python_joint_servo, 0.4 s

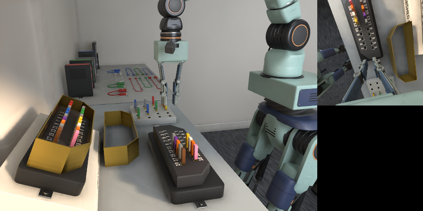R joints -9 24 -3 111 3 44 -84, 477 58 163, 1 2 -100, 100 -1 1, 20. Torso joints 426. Base. Camera 675 810 394, -20 -93 -31, -98 21 -1
arm.servo_j([-0.159, 0.415, -0.046, 1.944, 0.047, 0.773, -1.475])
arm.gripper.move(0.020)
torso.move(0.426)
base.move(0.000, 0.000, 0.000)

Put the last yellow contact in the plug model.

arm.servo_j([0.011, 0.386, -0.108, 2.014, 0.067, 0.743, -1.718])
